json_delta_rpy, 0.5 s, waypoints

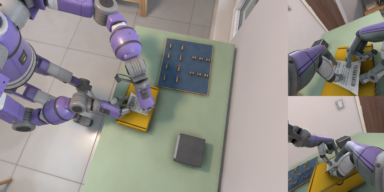R 531 -58 87, 59 64 -49, 79 -59 16, 15, tips 16 24 124, 15 65 126, 7 44 73, -10 40 65. L 598 -58 72, 1 0 -100, -59 80 -1, 23, tips 15 -19 125, 15 -70 125, 6 -44 74, -10 -40 66. Base. Camera 676 -277 912, -10 30 -95, 97 24 -3

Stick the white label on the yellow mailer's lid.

{"right": {"position": {"x": -0.2, "y": 4.3, "z": 1.0}, "rotation": {"roll": 0.2, "pitch": 0.4, "yaw": 0.5}, "grip": 0.18, "thumb": {"thumb_x": 0.9, "thumb_y": 0.1, "thumb_z": 1.7}, "index": {"index_x": 0.0, "index_y": 0.5, "index_z": -0.2}, "middle": {"middle_x": 0.0, "middle_y": 0.1, "middle_z": 1.2}, "ring": {"ring_x": 0.0, "ring_y": 0.1, "ring_z": 0.1}}, "left": {"position": {"x": 0.1, "y": 0.4, "z": -1.7}, "rotation": {"roll": -0.1, "pitch": -0.1, "yaw": 0.0}, "grip": 0.19, "thumb": {"thumb_x": -0.9, "thumb_y": -5.0, "thumb_z": 0.0}, "index": {"index_x": -0.2, "index_y": 0.4, "index_z": -0.2}, "middle": {"middle_x": 0.0, "middle_y": 0.0, "middle_z": 0.1}, "ring": {"ring_x": 0.0, "ring_y": 0.0, "ring_z": 0.1}}, "base": {"forward": 0.0, "left": -0.1, "turn_left": 0.0}}
